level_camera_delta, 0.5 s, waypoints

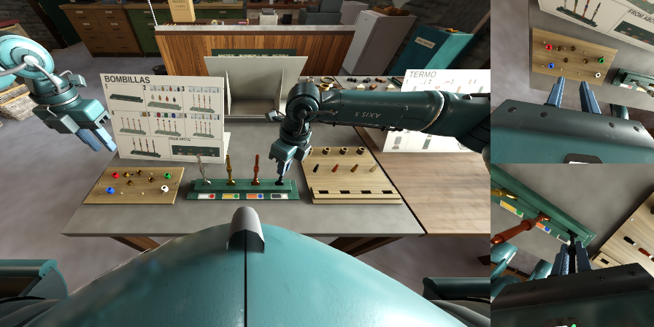R 112 378 299, 0 100 0, 69 0 73, 15. L -377 302 315, -1 100 0, 100 1 0, 30. Base. Head 0 50. Camera 492, 0 77 64, 100 0 0

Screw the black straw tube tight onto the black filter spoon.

R500500500499621500494 L500500500500500500500 B500500500
